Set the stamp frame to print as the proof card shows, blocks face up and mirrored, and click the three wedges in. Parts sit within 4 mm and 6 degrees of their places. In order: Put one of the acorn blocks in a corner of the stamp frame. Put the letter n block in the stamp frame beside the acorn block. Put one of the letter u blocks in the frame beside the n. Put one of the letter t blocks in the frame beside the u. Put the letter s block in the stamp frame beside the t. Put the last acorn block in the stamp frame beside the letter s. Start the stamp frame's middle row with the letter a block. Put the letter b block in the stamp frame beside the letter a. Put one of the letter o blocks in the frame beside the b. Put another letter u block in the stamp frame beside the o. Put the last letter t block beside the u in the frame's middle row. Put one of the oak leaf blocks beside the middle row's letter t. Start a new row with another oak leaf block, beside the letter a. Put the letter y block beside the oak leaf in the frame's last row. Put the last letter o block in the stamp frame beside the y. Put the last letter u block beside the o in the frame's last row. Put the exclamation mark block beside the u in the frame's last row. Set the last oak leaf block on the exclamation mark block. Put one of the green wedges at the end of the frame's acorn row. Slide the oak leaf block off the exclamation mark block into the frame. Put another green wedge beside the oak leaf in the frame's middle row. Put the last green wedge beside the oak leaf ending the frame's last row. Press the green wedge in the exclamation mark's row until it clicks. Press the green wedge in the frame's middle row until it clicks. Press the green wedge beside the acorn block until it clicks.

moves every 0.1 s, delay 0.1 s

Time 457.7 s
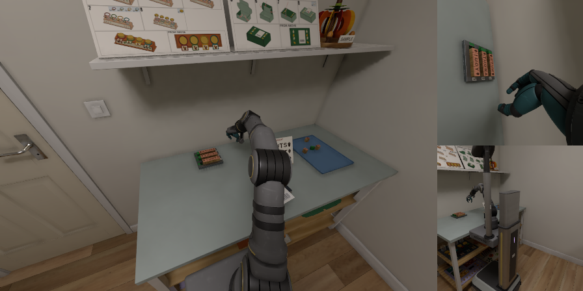C538 R519622418522593531419499559016t512520604i513560606m505536562e529568313

R569499491502477499500e536519510
R564493492502478499500
R556488493502481499500
R543486495502485499500
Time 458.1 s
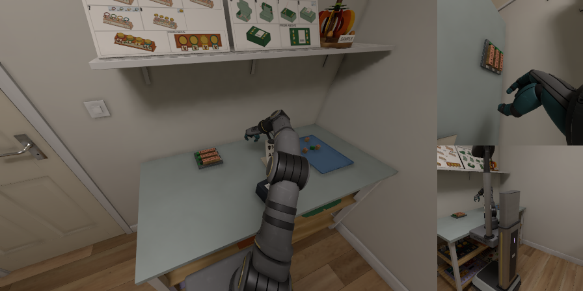C538 R542621416513591538406499535016t512520604i513560606m505536562e542573316

R531489496501490499500
R516493498
hold
R501499500
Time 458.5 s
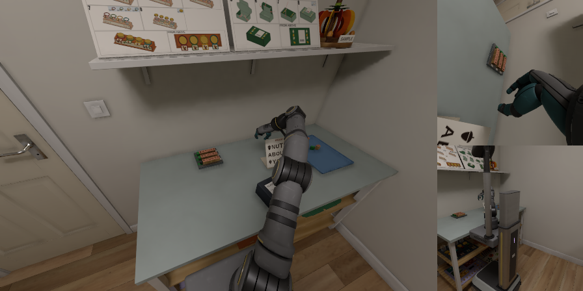C538 R554617414508591542402500520016t512520604i513560606m505536562e549581320

R500500500500500500500
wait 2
B500496500
B500488500
B499477500
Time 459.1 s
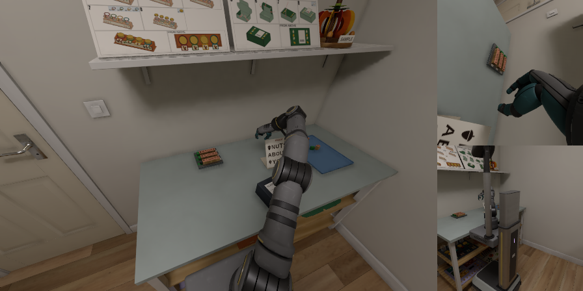C538 R555617414508591541402500520016t512520604i513560606m505536562e550582320

B499467500
B499458499
B499450499
B499443499
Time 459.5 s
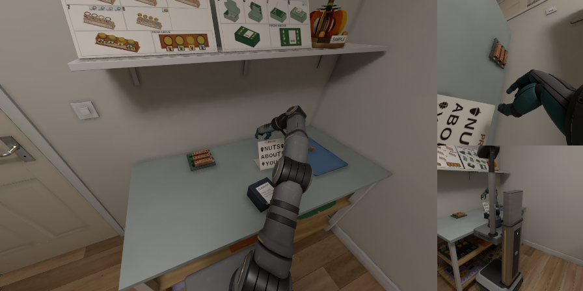C538 R555617414508591542402500520016t512520604i513560606m505536562e547582319

B498437500
B498432500
B498429500
B498426499
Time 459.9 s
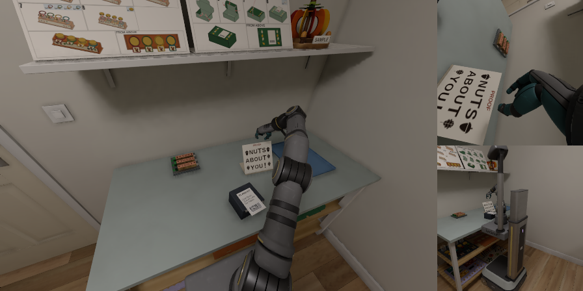C538 R555617414508591542402500520016t512520604i513560606m505536562e546582319

B498425499
B498425499
B498427499
B498430499
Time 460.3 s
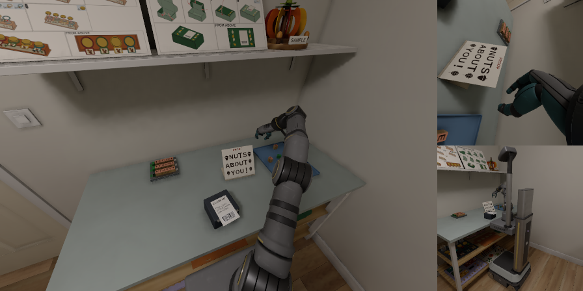C538 R555617414508591541402500520016t512520604i513560606m505536562e545582319

B499435500
B499441500
B499447500
B499454499
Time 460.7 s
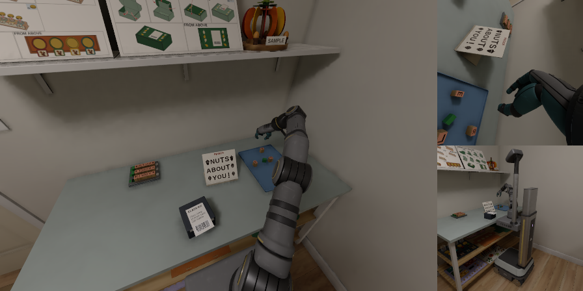C538 R555617414508591541402500520016t512520604i513560606m505536562e546582319

B499463499
B499473499
B499482500
hold
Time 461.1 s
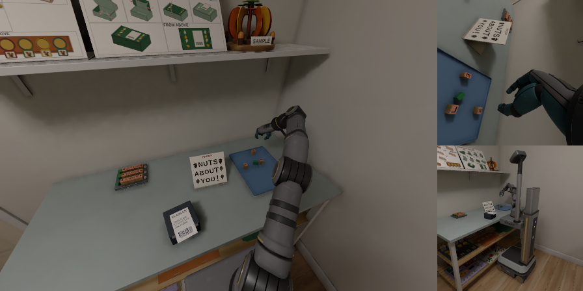C538 R554617414508591541402500520016t512520604i513560606m505536562e548582320

hold
hold
hold
hold
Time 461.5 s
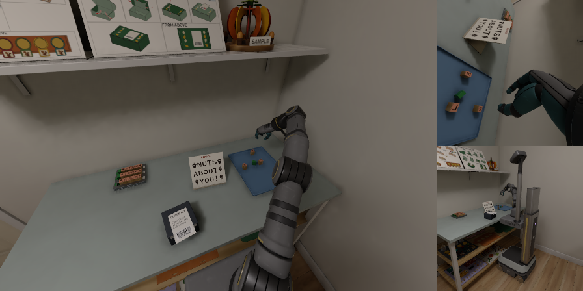C538 R555617414508591541402500520016t512520604i513560606m505536562e549582320

hold
hold
R499507500
R499515500
R498528500
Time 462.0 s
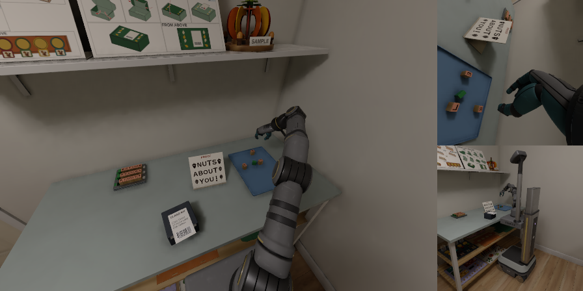C538 R555617414508591541402500520016t512520604i513560606m505536562e549582320

R498537501
R497546501500499500500
R497549501
R497551500
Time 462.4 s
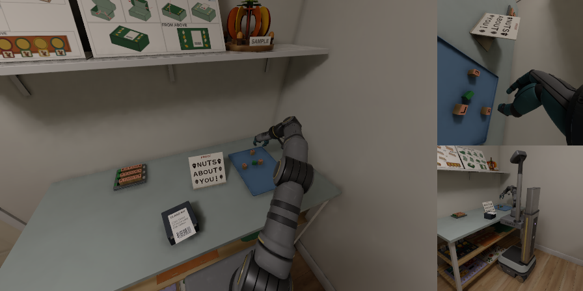C538 R554631415508591541402500520016t512520604i513560606m505536562e550581319

R497550501
R498547501
R498541501
R499531500
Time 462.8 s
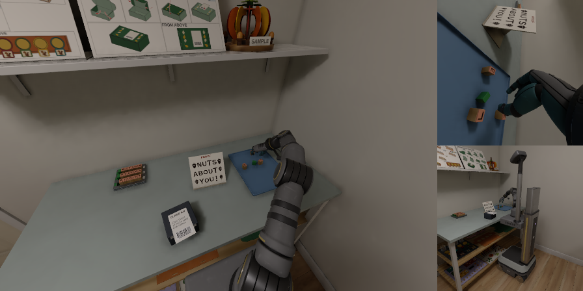C538 R553648415508591541402500519016t512520604i513560606m505536562e551585321

R499521500
R499512500
hold
hold
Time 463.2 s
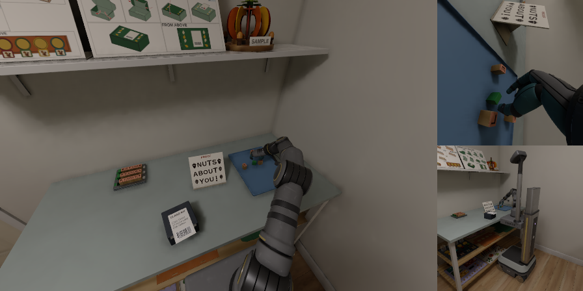C538 R553656415508591542402500519016t512520604i513560606m505536562e552588322

hold
R499508502
R498517503
R497521503
R498518502t501503500i500496500
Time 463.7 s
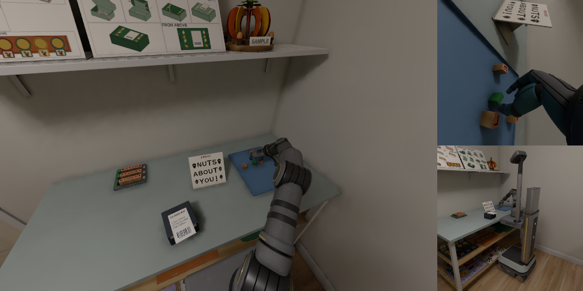C538 R552658415508591541402500519016t512520604i513560606m505536562e552590323

R499511501t501505500i500493500
Rt500505500
Rt500501500i500497499
Rt501505499i501494498m500500499
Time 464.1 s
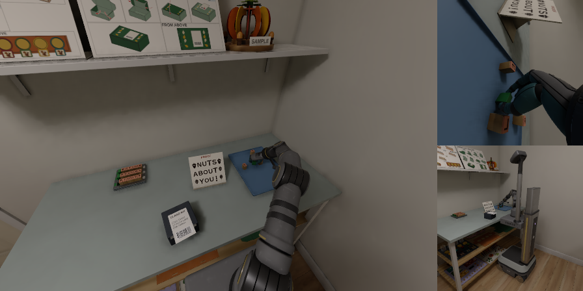C538 R552663416508591542402500519012t513522605i513556606m506536562e553592324

Rt501509498i501490497m500500497
R500498500t501510497
R500493500t501510497i501490497m500500497
R500485500m500500497
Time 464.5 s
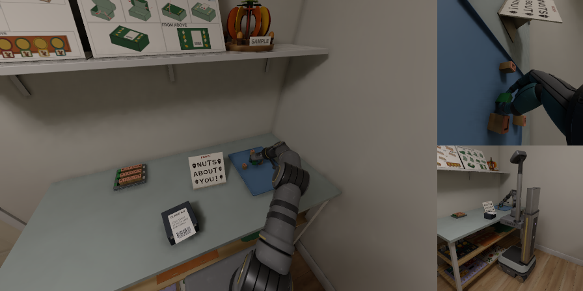C538 R552663416508591542402500519011t513523604i513555605m506537560e553592324

R500474500
R499466500m500500497
R494465500500501500500
R486468499500504500500
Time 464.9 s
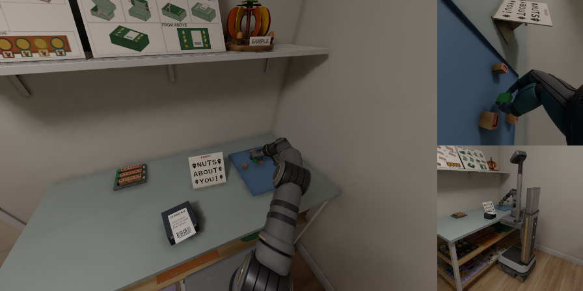C538 R552657416508591542402500519010t513523604i513554605m506537557e552589323

R471467498500509500500m500500498
R457462498500513500500
R444458498500516500500
R438457497500519500500m500501498
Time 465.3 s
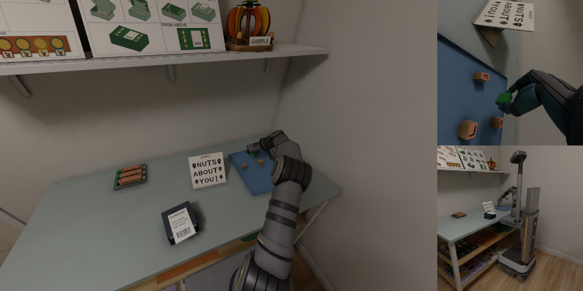C538 R544644415512591541404500528010t513523604i513554605m506537555e547578319

R435458497500520500500
R434459497500520500500
R433461497500520500500
R432464497500521500500
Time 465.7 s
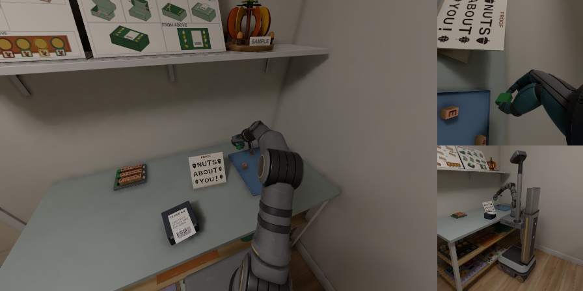C538 R523629414521591537413500549011t513523604i513554605m506538553e533566311

R429474497500523500500
R427487497500524500500
R425504498500524500500
R427520497500523500500
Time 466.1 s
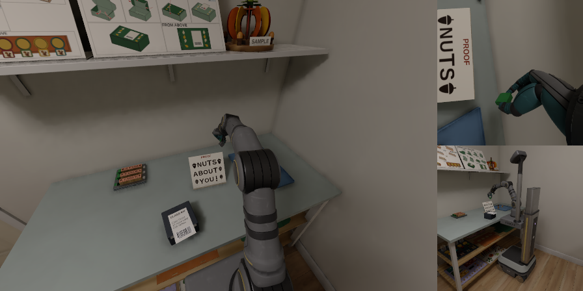C538 R499620413530591530429500570011t513523604i513554605m506538553e517563306

R431534498500521501500e439528503
R437542497501519501500e441535504
R445544498501517500500e448539504
R453541498501515500500
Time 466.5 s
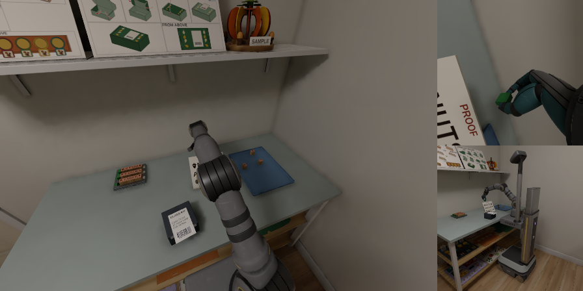C538 R475629411536591521449501586011t513523604i513554605m506538553e497571307

R465532498500511500500
R476523499500508500500
R487512499
hold
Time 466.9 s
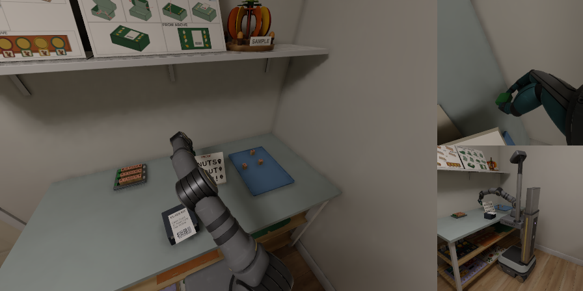C538 R461641410540591516462501593011t513523604i513554605m506538553e485583308

R499501500501500501500
hold
hold
hold
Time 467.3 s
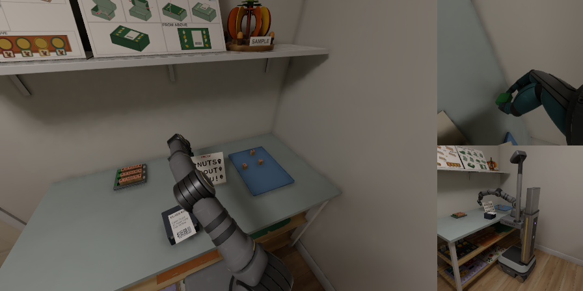C538 R460643410539591516464500593011t513523604i513554605m506538553e484584309

hold
hold
hold
R502499501
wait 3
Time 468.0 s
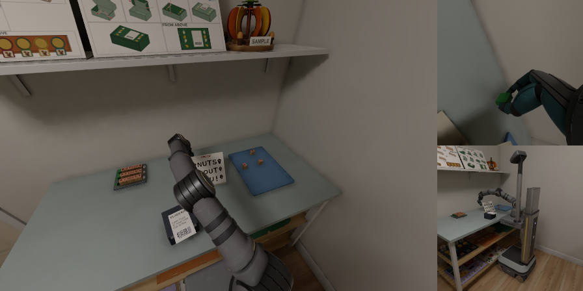C538 R460643410539591516464500593011t513523604i513554605m506538553e484584309

hold
B500505500
B500514500
B501525500
B501535500
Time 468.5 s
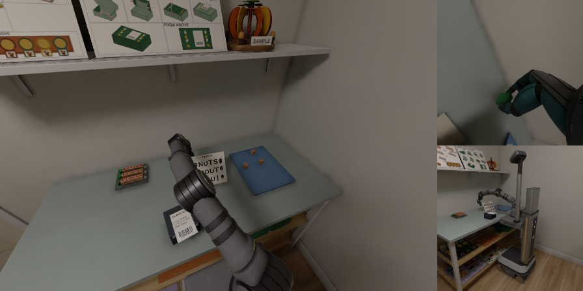C538 R460643410539591516464499593011t513523604i513554605m506538553e485584309

B501544500
B501553500
B502560500
B502566500
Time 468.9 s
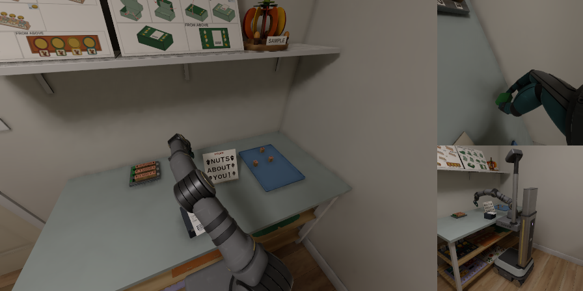C538 R460643410539591516464499593011t513523604i513554605m506538553e486584310

B502570499
B502572499
B502573500
B501573500
